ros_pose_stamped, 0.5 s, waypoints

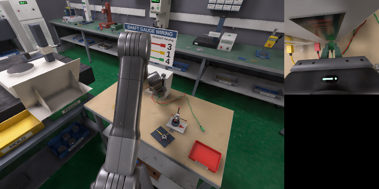R 580 -388 56, 29 -37 -88, -79 -61 0, 17. Base. Camera -87 -29 681, 73 -24 -64, -31 -95 0
pose: {position: {x: 0.5799, y: -0.3875, z: 0.0561}, orientation: {x: 0.872, y: -0.426, z: 0.219, w: 0.107}}
gripper: {position: 0.0167}
base: {forward: 0.0000, left: 0.0000, turn_left: 0.000}

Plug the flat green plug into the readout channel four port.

pose: {position: {x: 0.5793, y: -0.3868, z: 0.0561}, orientation: {x: 0.873, y: -0.426, z: 0.214, w: 0.107}}
gripper: {position: 0.0337}
base: {forward: -0.0001, left: 0.0001, turn_left: 0.000}
